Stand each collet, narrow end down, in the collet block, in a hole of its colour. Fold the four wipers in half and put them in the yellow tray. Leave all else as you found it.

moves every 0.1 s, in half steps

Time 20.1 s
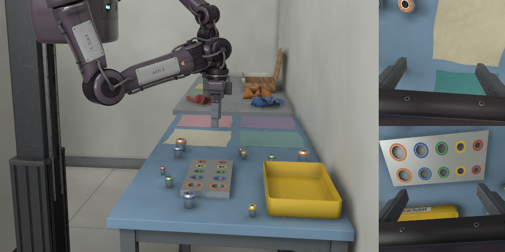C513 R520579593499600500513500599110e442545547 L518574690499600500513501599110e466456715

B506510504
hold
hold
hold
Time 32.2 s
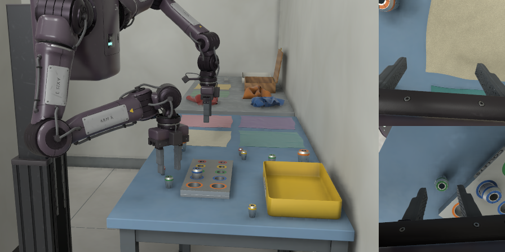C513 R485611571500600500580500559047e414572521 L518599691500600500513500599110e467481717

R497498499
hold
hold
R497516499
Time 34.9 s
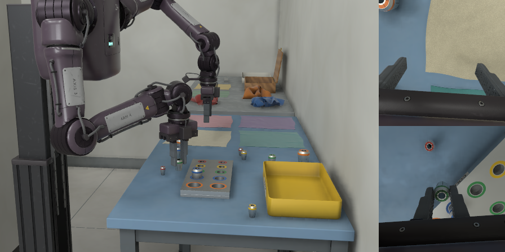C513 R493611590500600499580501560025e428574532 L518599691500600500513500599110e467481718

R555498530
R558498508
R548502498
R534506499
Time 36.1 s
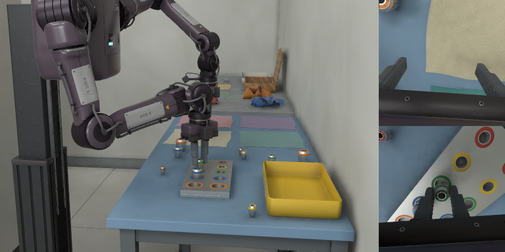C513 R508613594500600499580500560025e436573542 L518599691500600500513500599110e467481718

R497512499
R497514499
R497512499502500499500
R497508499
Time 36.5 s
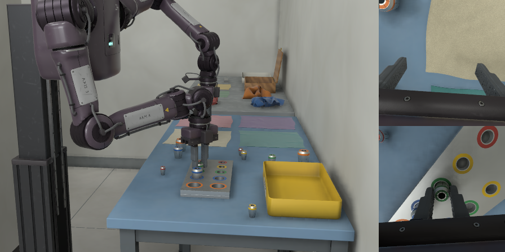C513 R508616594500600500580500560025e435574543 L518599691500600500513500599110e467481718

R497504499
hold
hold
R497500499500500500515
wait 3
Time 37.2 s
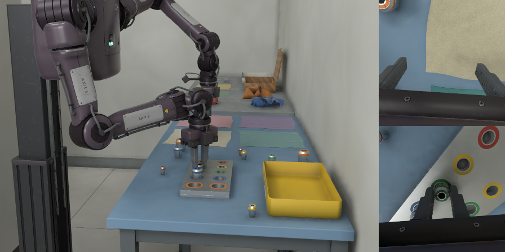C513 R507617594500600500580500560025e435574543 L518599691500600500513500599110e467481718

hold
hold
hold
hold
R499474496
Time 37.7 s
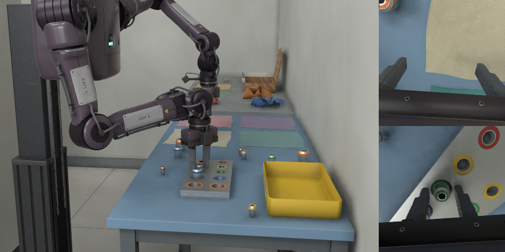C513 R507617594500600500580500560040e435574543 L518599691500600500513500599110e467481718

R500454494
R511456471500496500500
R521470444500492500500
R528484427500490500500
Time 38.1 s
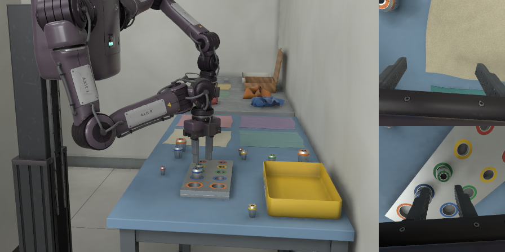C513 R510608588500600500578500562040e437573540 L518599691500600500513500599110e467481718

R531494419501488502500
R532500415500488500500
R532500415500488500500
R533500417500486500500
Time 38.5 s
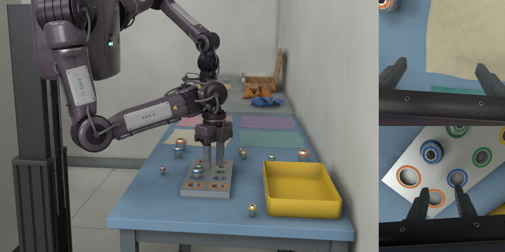C513 R518608569500600501572500569040e436573538 L518599691500600500513500599110e467481718

R533500417500486500500
R533498417499488498500
R533498417499488498500
R533498417498488501500
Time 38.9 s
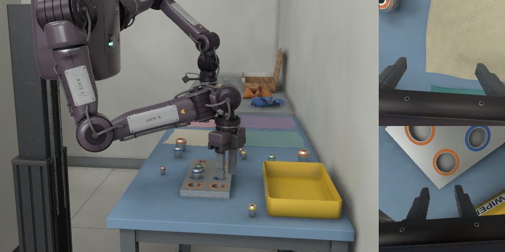C513 R526608551500600501565499576040e439573538 L518599691500600500513500599110e467481718

R533498417498486501500
R532500415499486498500
R531502417499488498500
R526508423500490500500e530490500
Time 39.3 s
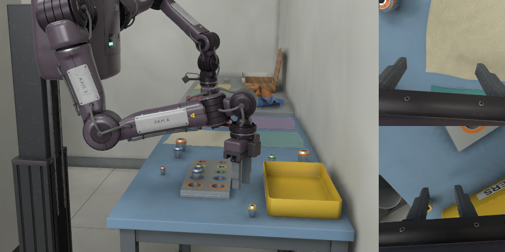C513 R533608533500600501557500582040e445571537 L518599691500600500513500599110e467481718

R521512431500490500500e528490503
R516512448499492498500e522490497
R512508460499494498500
R505504477
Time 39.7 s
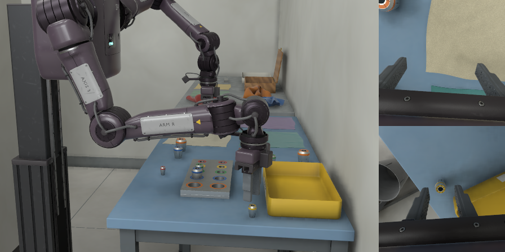C513 R538611521500600501551500586040e449569536 L518599691500600500513500599110e467481718

hold
hold
hold
R497514499
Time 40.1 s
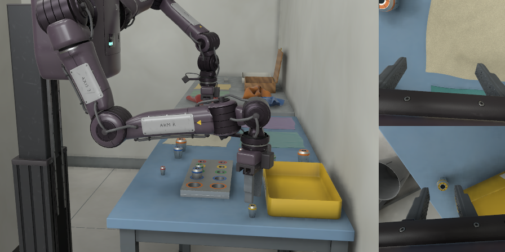C513 R538611520500600500551500586040e450569536 L518599691500600500513500599110e467481718

R499530498
R499536498
R497532499499498498500
R496518499
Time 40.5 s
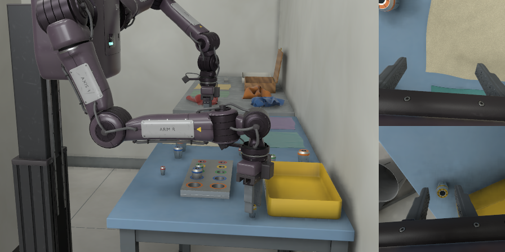C513 R538619520500600500551500586040e449569536 L518599691500600500513500599110e467481718

R497506499
hold
hold
R497498499500500500471
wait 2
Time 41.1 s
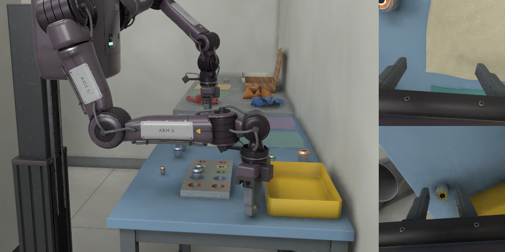C513 R538619520500600500550500586040e449569536 L518599691500600500513500599110e467481718

hold
hold
hold
hold
hold
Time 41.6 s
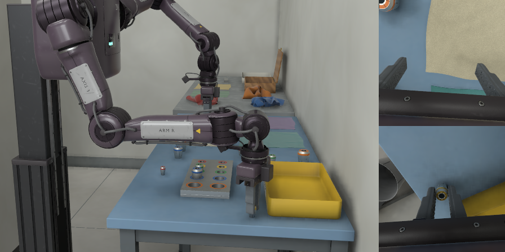C513 R538619520500600500550500586019e449569536 L518599691500600500513500599110e467481718

R497476499500502500500
R496452501500506500500
R494436513500508500500
R489436529500508500500
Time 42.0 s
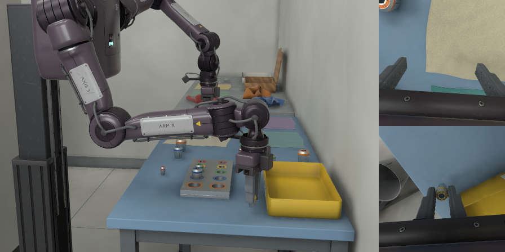C513 R538611521500600500554500584019e449569536 L518599691500600500513500599110e467481718

R480460553500510500500
R471488576501510502500
R470498584501510502500
R470500584500510500500
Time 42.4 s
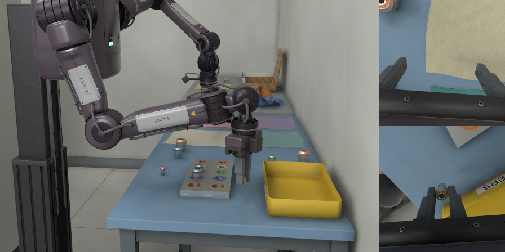C513 R533605537500600499560501580019e444571539 L518599691500600500513500599110e467481718

R469500583502510499500
R469500583502508499500
R470500584500508500500
R470498584500510500500
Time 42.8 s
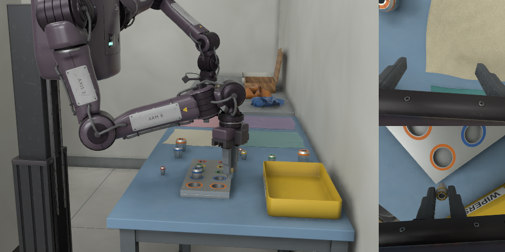C513 R526606556500600499565500576019e439573541 L518599691500600500513500599110e467481718

R469498583502510499500
R469498583502510499500
R470500584501510502500
R470500584501508502500
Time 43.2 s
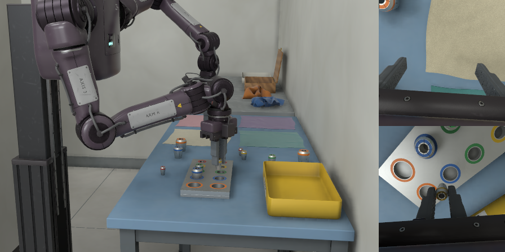C513 R520606575500600499571501570019e438573543 L518599691500600500513500599110e467481718

R470498584502508499500
R470498584502510499500
R469498583502510499500
R471500582500508500500
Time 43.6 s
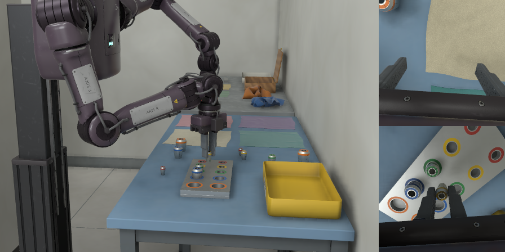C513 R513606594500600500576500565019e439572547 L518599691500600500513500599110e467481718

R474508572500508500500
R477518557502508499500
R487528530502506499500
R494532508502504499500
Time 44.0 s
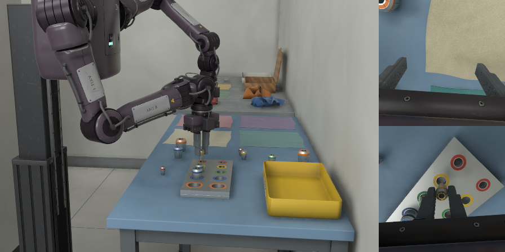C513 R509610607500600499580500560019e440572551 L518599691500600500513500599110e467481718

R497520499
R497506497
hold
hold
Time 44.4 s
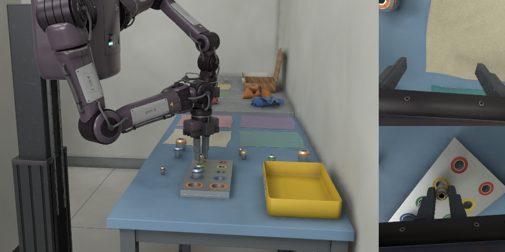C513 R509613607500600500580500560019e439572551 L518599691500600500513500599110e467481717

R497502499
R497506499
R497508497
R497510497
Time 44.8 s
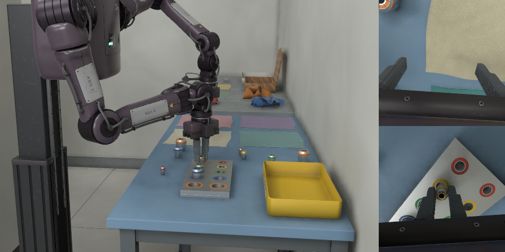C513 R509614607500600500580500560019e439572551 L518599691500600500513500599110e467481718

R497512497
R499512498
R499508498
R497504499
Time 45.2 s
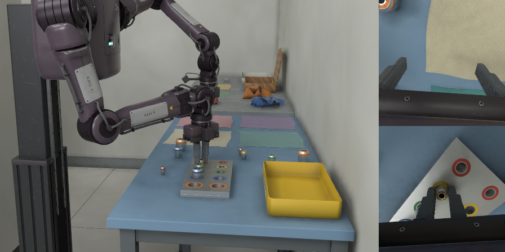C513 R509617607500600500580500560019e438572551 L518599691500600500513500599110e467481718

hold
hold
hold
R497498499498500501516
hold
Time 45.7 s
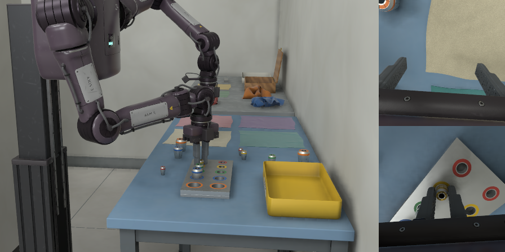C513 R509617607500600499580501560019e438572551 L518599691500600500513500599110e467481718

hold
hold
hold
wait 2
R499500498
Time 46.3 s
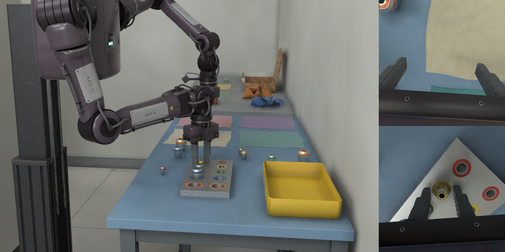C513 R509617607500600499580501560035e439572551 L518599691500600500513500599110e467481718

hold
hold
R497498499
hold
hold
R497498497
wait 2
R497498499
hold
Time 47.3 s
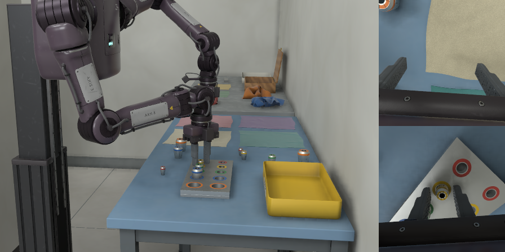C513 R509617607500600499580501560035e439572551 L518599691500600500513500599110e467481718

R497494499
R497474499
R497454492
R490456465502502499500
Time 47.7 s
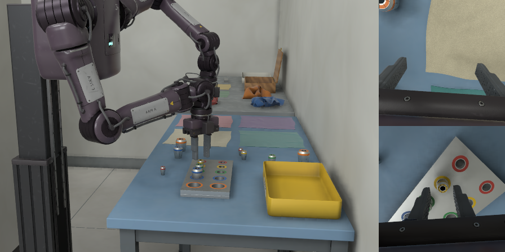C513 R509610606500600500580500560035e440572550 L518599691500600500513500599110e467481718

R482470436500506500500
R476486417500508500500e462512458
R475496409500510500500
R474500407500512500500
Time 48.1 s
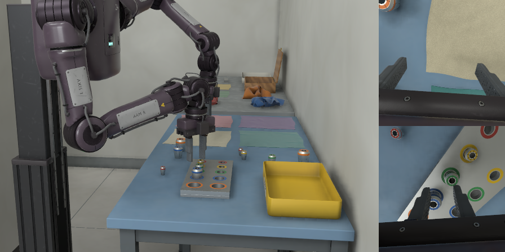C513 R504608587500600500584500554035e431574541 L518599691500600500513500599110e467481718

R474498407500512500500
R474498407500512500500
R474500407498512501500
R474500407498510501500
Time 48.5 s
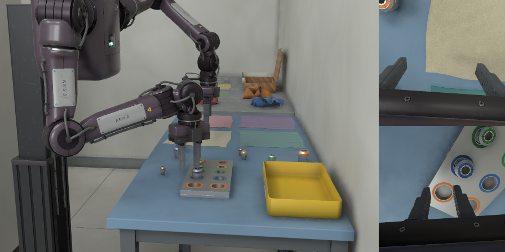C513 R499608567500600500589500546035e420574532 L518599691500600500512500599110e467481718

R474500407500510500500
R474500407500512500500
R474500407500512500500
R475498409500512500500
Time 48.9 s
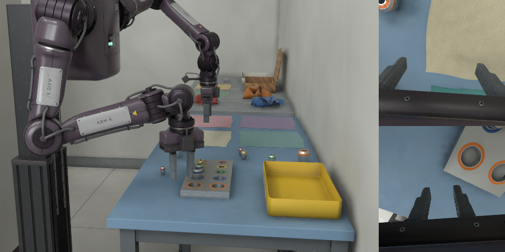C513 R493608546500600501592499538035e408573530 L518599691500600500513500599110e467481718

R477498409498512501500
R476500407498512501500
R475500409500510500500
R475500416500510500500
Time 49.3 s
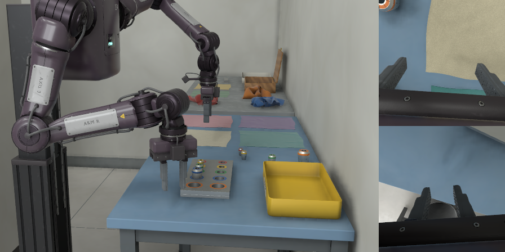C513 R488608526500600501595499530035e402572533 L518599691500600500513500599110e467481718

R480500424498510501500
R483500440498508501500
R489500455500506500500
R491500475
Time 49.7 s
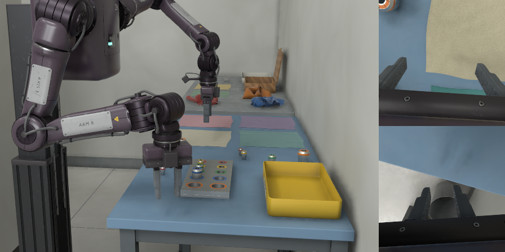C513 R486608514500600501597500525035e401572536 L518599691500600500513500599110e467481718

hold
hold
hold
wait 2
R499500498
